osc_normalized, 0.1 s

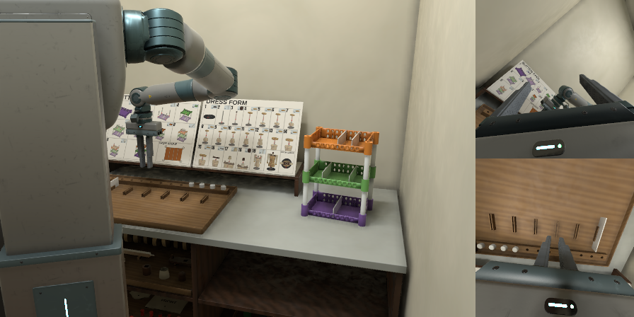R 618 -195 127, -1 0 -100, 52 85 0, 20. L 525 68 347, 75 -56 37, -57 -25 78, 128. Base. Camera -1023 -166 624, 93 -22 -28, -23 -97 0

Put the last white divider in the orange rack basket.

[0.064, 0.125, -0.043, 0.000, -0.001, 0.009, 0.69, 0.000, 0.000, 0.000, 0.000, 0.000, 0.000, -1.00, 0.000, 0.000, 0.000]
